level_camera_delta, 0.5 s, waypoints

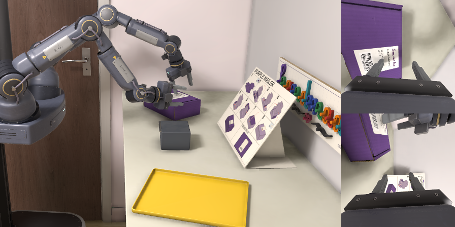R 70 534 1658, 83 17 53, 15 -98 9, 59. L 82 554 1855, 27 94 22, 79 -34 51, 80. Base. Camera 1518, 1 35 94, 100 -4 0

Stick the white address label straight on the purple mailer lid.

R500500500 L498510498 B500500500
